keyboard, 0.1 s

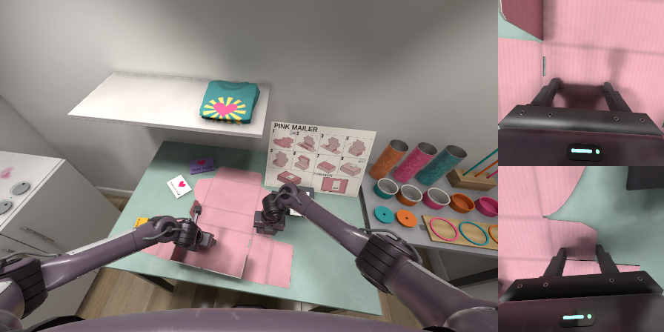R 68 823 324, -5 100 0, 99 5 -12, 53. L -179 820 288, 6 97 25, 98 0 -22, 80. Base. Camera 836, 0 78 62, 100 0 0

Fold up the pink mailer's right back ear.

R> r1 s1 i2 x3
